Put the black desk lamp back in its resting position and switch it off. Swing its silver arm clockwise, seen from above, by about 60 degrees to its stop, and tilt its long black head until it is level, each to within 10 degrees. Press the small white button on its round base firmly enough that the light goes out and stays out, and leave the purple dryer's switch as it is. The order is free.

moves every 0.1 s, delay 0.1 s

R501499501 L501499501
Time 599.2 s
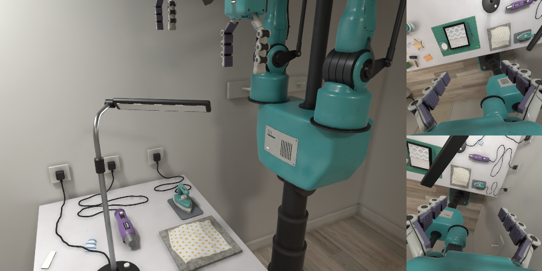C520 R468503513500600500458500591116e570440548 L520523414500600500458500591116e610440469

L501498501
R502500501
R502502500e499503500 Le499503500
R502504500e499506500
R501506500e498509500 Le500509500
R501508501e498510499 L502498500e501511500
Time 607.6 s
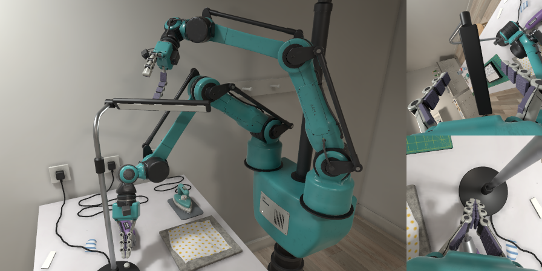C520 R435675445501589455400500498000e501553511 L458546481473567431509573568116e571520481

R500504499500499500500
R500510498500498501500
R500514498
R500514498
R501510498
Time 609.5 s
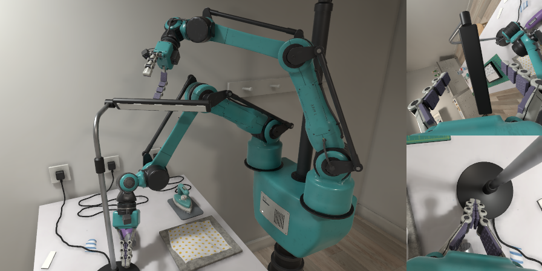C520 R434682445501589454400499496000e498559509 L458546482473567431509573568116e571520481

hold
hold
L497505492
L494512485500500499488
L489522475
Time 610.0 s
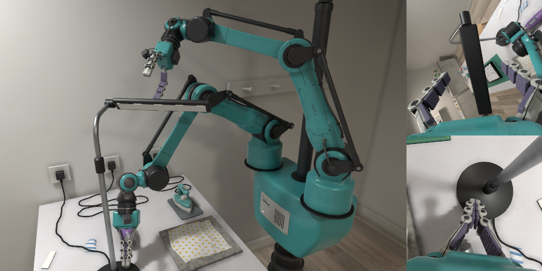C520 R434682445501589454400499496000e498559509 L458546482473567431509573568116e571520481

L487528468500501499471
L488527469
L491522475
L495513485
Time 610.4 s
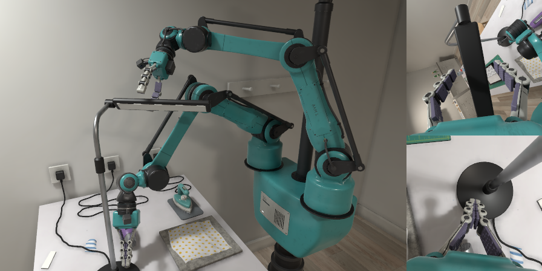C520 R434682445501589454400499496000e498559509 L455553474473567431510573568093e571520478

hold
hold
L500499498500500500460
L500499499500500500460
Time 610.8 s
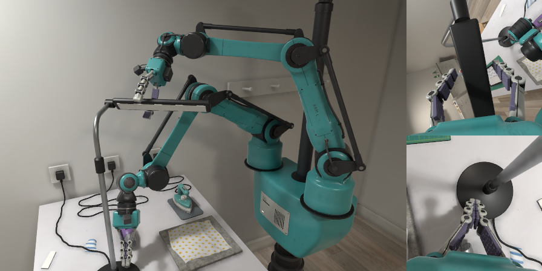C520 R434682445501589454400499496000e498559509 L453558469473567431510573568087e571520477

L500499499500500500460
L501499499500500500460
L501499499500500500479
hold
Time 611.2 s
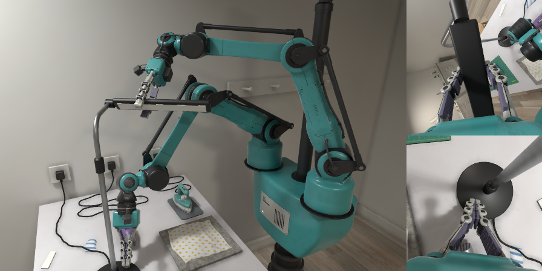C520 R434682445501589454400499496000e498559509 L453558469473568431510573568050e571520477

hold
hold
L501498497
L504498495502502500500
L508498492505506499500
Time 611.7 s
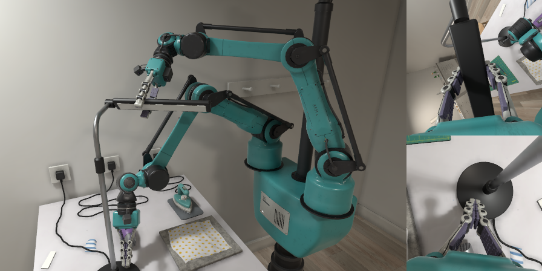C520 R434682445501589454400499496000e498559509 L453558469473568431510573568050e571520477

L514498487509511498500
L519499482512515497500
L522499479513518496500
R500508498 L522499476514519495500
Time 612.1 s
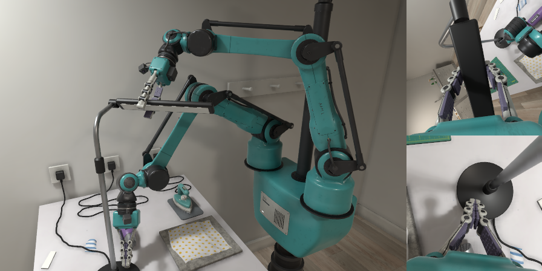C520 R434682445501589454400500496000e498559509 L456558467468573439517567572050e579517473

L521499475514519494500
R499509498 L520499474513519493500
L518499473512519492500
L517499472512519491500
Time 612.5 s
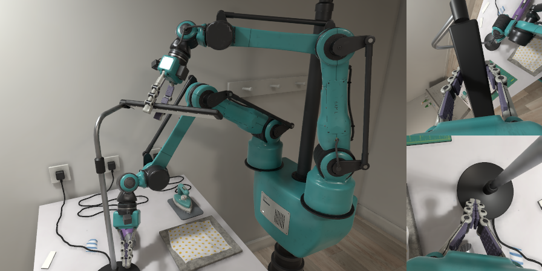C520 R435682444502589454400500496000e498560509 L463558460460582460537554575050e594513468

L515499471511519490500
L514499471511519490500
L512499470510519489500
R498509500 L510499470510519489500
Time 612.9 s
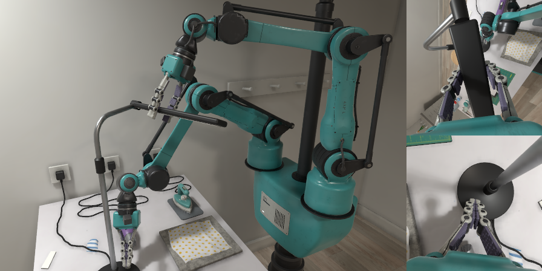C520 R435682444502589454400500496000e498560509 L469559452461590481558540571050e599513466

L509499470509519488500
L507499470508519488500
L506498469508519488500
L505498469507519487500
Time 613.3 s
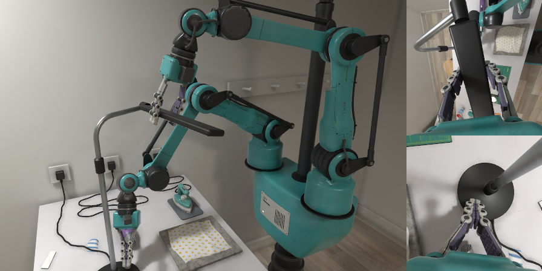C520 R435682444502589454400500496000e498560509 L472559444469595498574526562050e595513464

L503498469506519487500
L502498470506518487500
L501498475504515489500
L500498482502510491500
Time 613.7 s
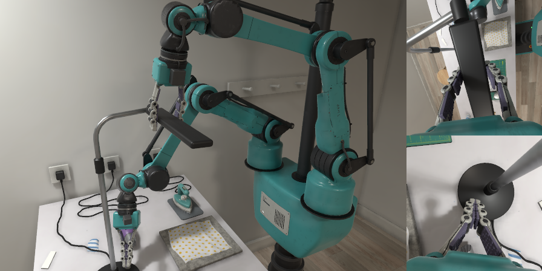C520 R435682444502589454400500496000e498559509 L474559434483598512588510546050e582516458

R498508501 L500498490501506495500
hold
hold
hold
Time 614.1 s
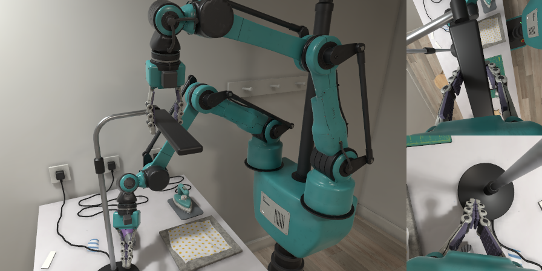C520 R435682444502589454400500496000e498559509 L474559428492598517594501535050e576518455

hold
R498509501 L500498499499500498540
L500497499499500498540
L500496499499500498540
R498507502 L499494500500500498540
R498498505 L500487501500500499539
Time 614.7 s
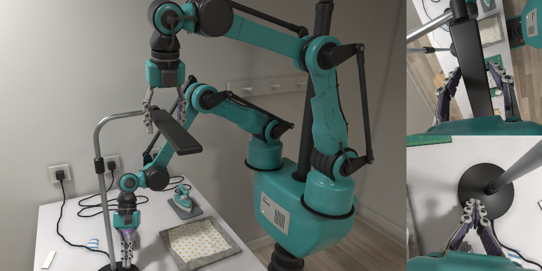C520 R435682444502589454400500496000e498559509 L474558428493598516594501535066e575518455

R498487510 L503477502
R498471518 L511464504
R500455525500500500540 L521455507
R501447531500500500540 L534454510
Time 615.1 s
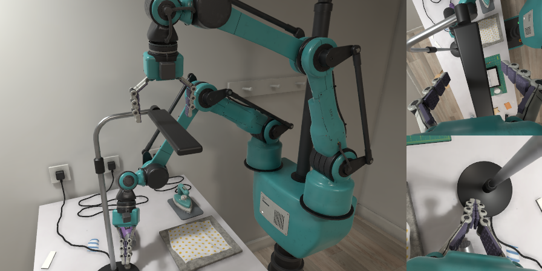C520 R434680446502589455400500496000e499556511 L474552428494598516594500535116e574519454

R501447537500500500540 L544460513
R500452541500500500540 L550470515
R500457544500500500540 L553479515
R500465539500500500540 L547487514
